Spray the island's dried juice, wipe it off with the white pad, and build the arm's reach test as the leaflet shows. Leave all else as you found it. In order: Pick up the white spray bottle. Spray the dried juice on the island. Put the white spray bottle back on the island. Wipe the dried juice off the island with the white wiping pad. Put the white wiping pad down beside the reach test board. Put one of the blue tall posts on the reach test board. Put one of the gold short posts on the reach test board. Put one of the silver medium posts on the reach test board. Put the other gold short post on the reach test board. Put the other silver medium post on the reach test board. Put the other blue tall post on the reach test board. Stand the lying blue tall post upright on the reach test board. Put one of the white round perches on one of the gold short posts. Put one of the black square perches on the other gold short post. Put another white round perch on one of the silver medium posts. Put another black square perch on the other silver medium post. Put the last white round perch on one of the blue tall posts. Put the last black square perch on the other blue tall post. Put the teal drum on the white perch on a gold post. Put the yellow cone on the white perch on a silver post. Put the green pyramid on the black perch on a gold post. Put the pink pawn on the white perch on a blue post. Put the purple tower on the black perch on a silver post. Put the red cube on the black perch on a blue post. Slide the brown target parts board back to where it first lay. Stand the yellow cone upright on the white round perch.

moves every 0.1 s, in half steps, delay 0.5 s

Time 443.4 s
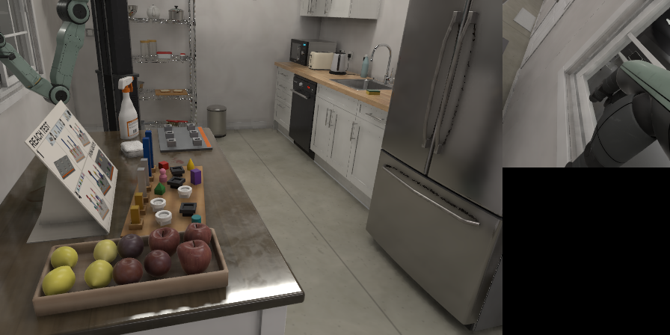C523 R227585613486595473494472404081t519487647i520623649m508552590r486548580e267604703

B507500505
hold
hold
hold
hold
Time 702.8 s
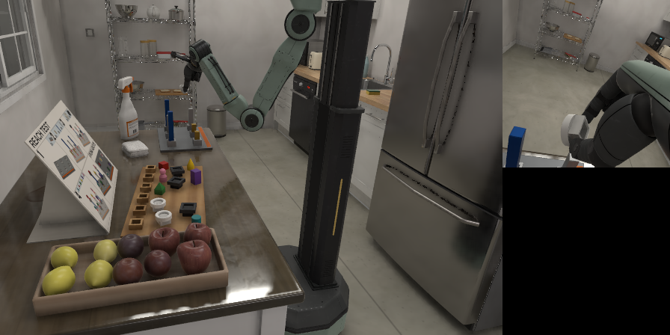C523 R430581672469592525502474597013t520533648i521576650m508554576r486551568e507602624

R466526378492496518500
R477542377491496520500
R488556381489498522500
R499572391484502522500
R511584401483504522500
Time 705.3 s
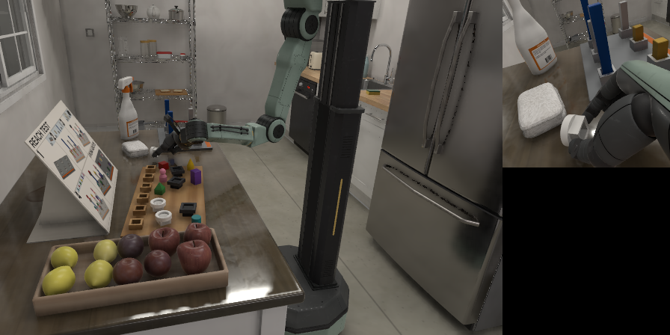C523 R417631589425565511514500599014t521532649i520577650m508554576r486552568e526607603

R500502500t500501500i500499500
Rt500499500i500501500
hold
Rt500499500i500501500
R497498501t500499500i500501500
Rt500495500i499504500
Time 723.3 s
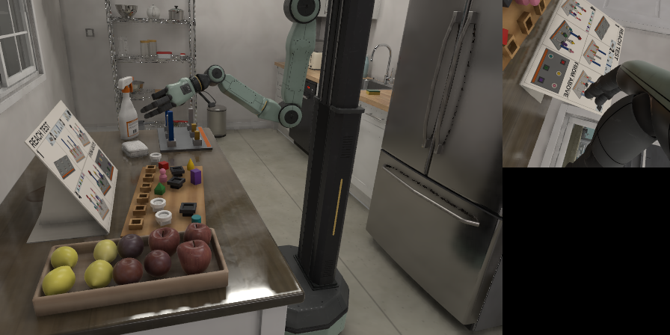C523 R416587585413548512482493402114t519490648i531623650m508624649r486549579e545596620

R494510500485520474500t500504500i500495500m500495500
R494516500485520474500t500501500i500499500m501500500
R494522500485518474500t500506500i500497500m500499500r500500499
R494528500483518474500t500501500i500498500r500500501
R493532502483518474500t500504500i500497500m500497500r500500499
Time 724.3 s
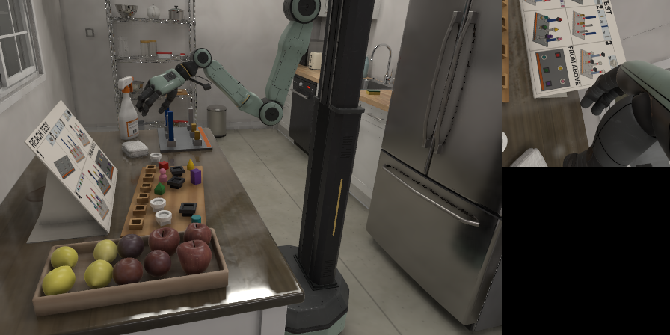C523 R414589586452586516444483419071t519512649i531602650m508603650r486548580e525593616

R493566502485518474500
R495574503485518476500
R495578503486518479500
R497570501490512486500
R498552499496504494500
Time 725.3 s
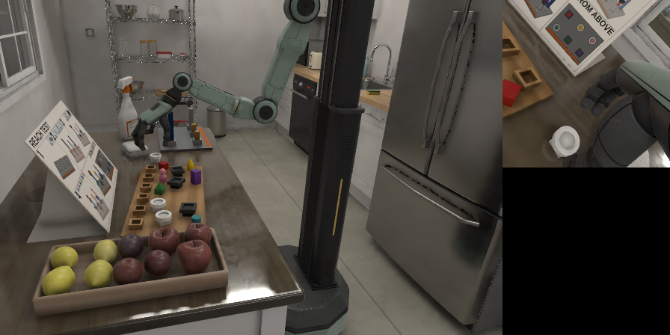C523 R413623586497600498416496445072t519511649i531602650m508602650r486549580e519592617

R506526500t500505500i500495500m500495500
R504530499i500495500
R502528501t500505500i500495500m500495500
R500516500t500504500i500495500m500495500
Rt500504500i500495500m500495500
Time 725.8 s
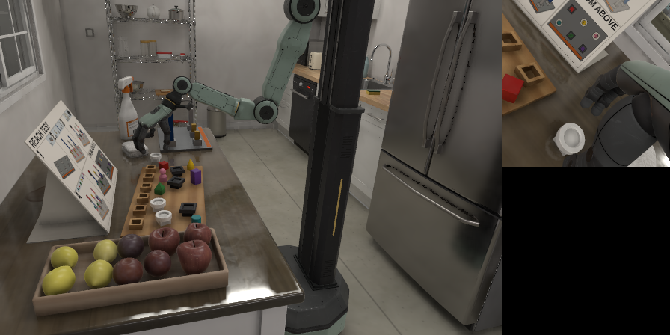C523 R413626586496600498416496445072t519511649i531602650m508602650r486549580e520592617

Rt500504500i500495500m500495500
Rt500504500i500495500m500495500
R500500500t500504500i500495500m500495500
Rt500504500i500495500m500495500
Rt500504500i500495500m500495500
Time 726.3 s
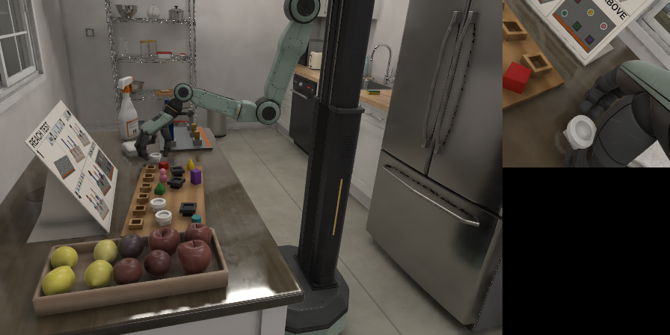C523 R414632586497600497416496446057t520518649i531594650m508594650r486549580e522592618

Rt500504500i500495500m500495500
Rt500504500i500495500m500495500
Rt499500500i500495500m500495500
Rt500505499i500499499m500499499r500500499
Rt501511498i500498499m500497498r500500496
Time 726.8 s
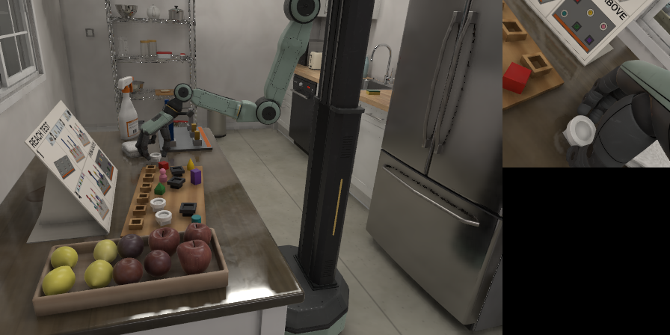C523 R414632586497600497416496446043t520523649i530586650m508586650r486549580e522592618

Rt502517497i499496499m500496498
Rt501514497i499494499m500494498r500500496
R500496500t501514497i499492498m500492498r500500497
R501476503r500500497
R503452505r500501497
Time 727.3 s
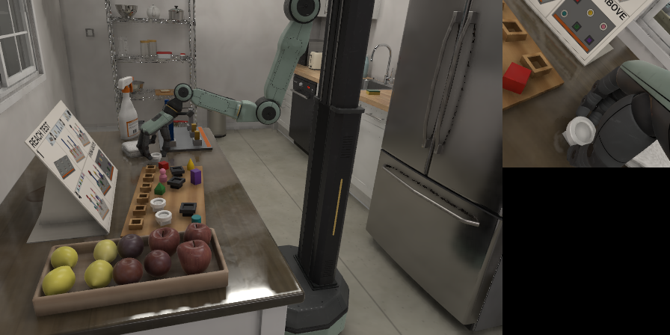C523 R414632586497600498416496446038t519525649i531582650m508582650r486549579e522592618

R514432515500498500500i499493499r500501497
R526418529
R538418544500496500500r500501497
R545428555501494498500
R553440565501492498500
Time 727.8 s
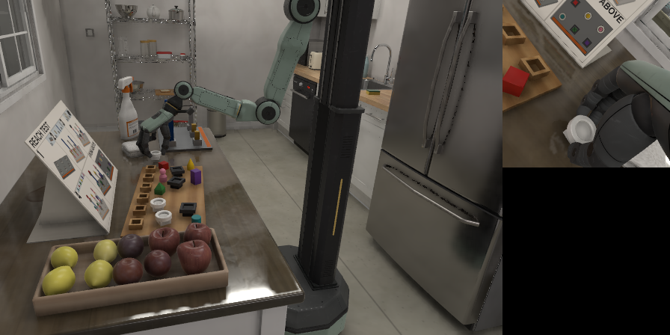C523 R414628586497600497416496446036t520527648i531582650m508582650r486549573e522592618

R557450571501492498500r500501498
R560464576501490496500
R561476578501488496500
R562492581501488498500
R562508583501488498500
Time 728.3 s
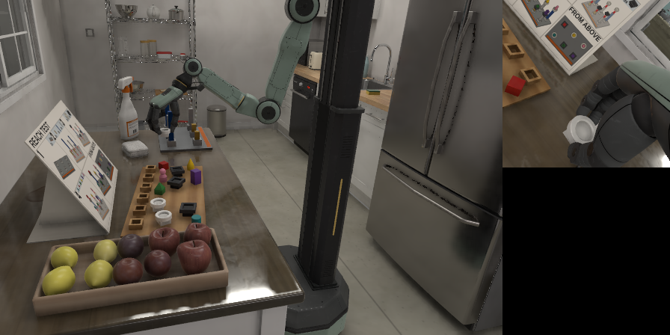C523 R424607597496600497418495443036t520527648i531582650m508582650r486550569e523593620

R555528577501488496500
R547542563501490496500
R528546538501492498500
R512542516
R503526503
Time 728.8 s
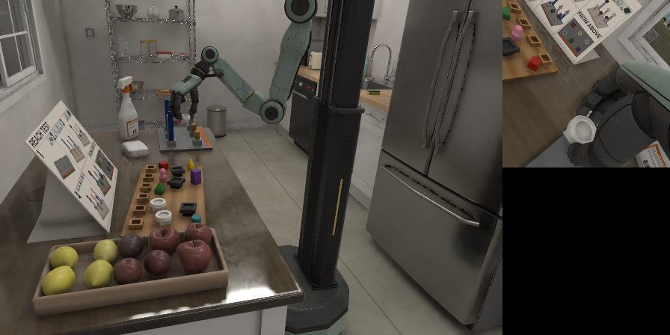C523 R440601618495600497424494435036t520527648i531582650m508582650r486551567e530594625

R500508500503500499500
hold
hold
hold
hold
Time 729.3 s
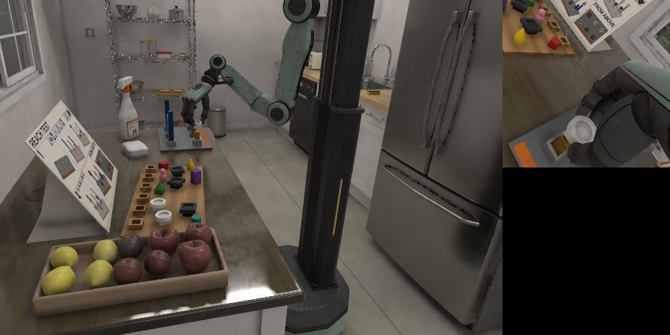C523 R449611630497600496429495430036t520527648i531582650m508582650r486551567e538595626

R502508501498504499500
R502514501495506496500
R502518501
R499520502
R500522500
R501520498
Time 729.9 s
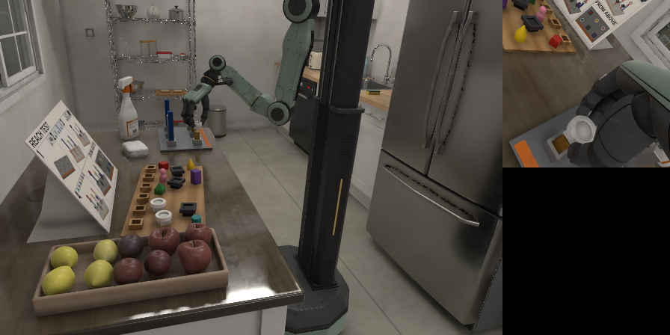C523 R449611630497600497429496430036t520527648i531582650m508582650r486551567e538595626

R501512498
R500504500
hold
hold
hold
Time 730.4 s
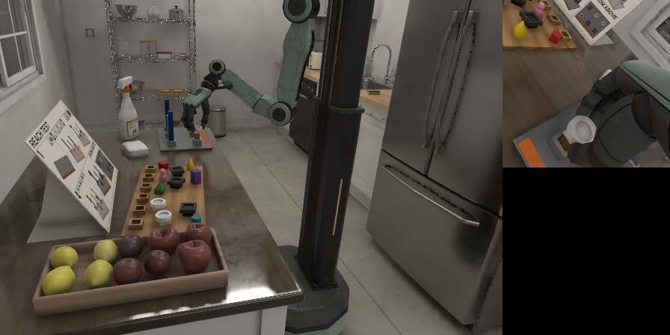C523 R449616630499600495427496432036t520527648i531582650m508582650r486551567e540596625

R500502500t501510498i499495498m500495498
Rt500503500i500498500m500498500
Rt500499500i500501500m500501500
hold
Ri500501500m500501500
R500498500t500499500i500501500m500501500
R500478500t500497500i500503500m500503500
R501458498t500493500i500508500m500508500r500499503
R501450492500498500500t500491500i500511500m500510500r500498507
R499450479500494500500t500490500i500512500m500511500r500497508
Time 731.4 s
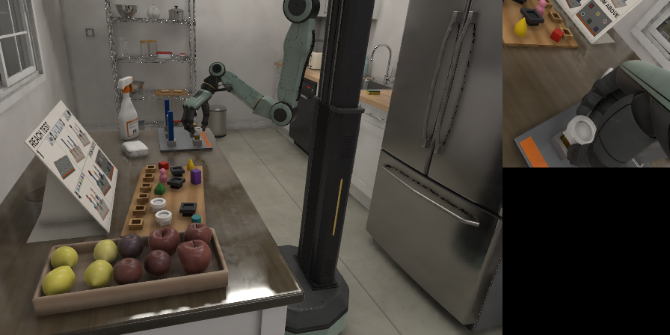C523 R449618630498600495427496432039t520525649i531583650m508584650r486551567e541596625

R497450451500486500500t500490500i500510500m500510500r500498507
R500452422500476500500t500494500r500500505
R498462409500472500500t500498500
R496474402498468499500r500500502
R495482404497466501500
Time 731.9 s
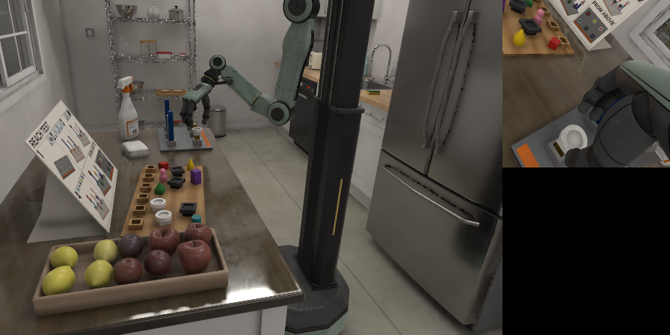C523 R449609629498600495428496431057t520517649i531593650m508593650r486549572e538595626

R495490406497466501500
R493498410498466499500
R493504412498464499500
R492510415497464501500
R492514420497466501500
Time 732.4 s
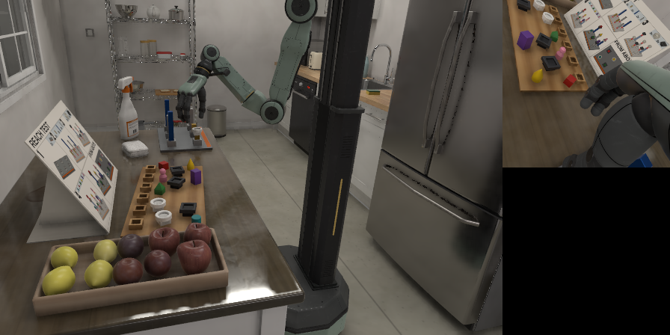C523 R448599606499600496447496415072t519510649i531601650m508601650r487548579e530594625

R493518422497466501500
R490522425499466502500
R490528427499466502500
R491532430497464501500
R490538432497464501500
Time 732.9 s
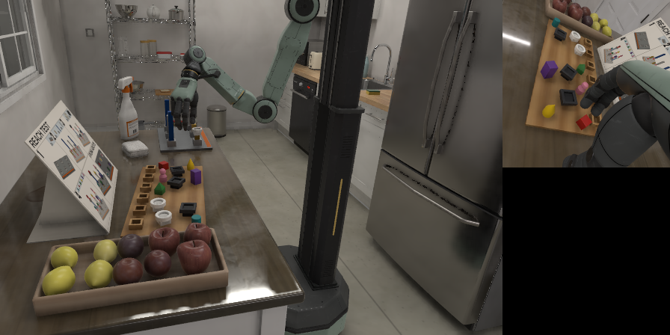C523 R447599581500600496478496403072t519510649i531601650m508601650r487548579e520592620

R490544434499466502500
R490552438499468502500
R490556446497472501500
R494554467498482499500
R498546487500492500500
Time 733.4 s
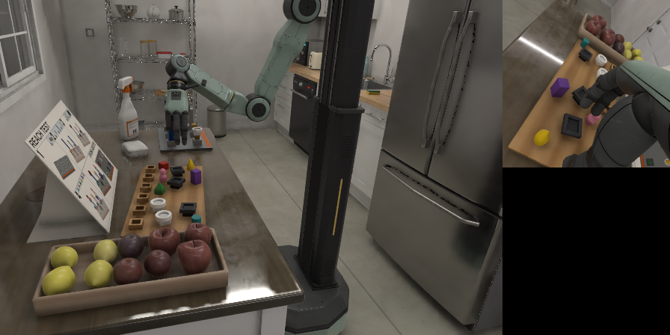C523 R444607561501600496512496401072t519510649i531601650m508601650r487548579e511588612

R499526497
hold
hold
hold
R500514500t500502500i500499500m500498500
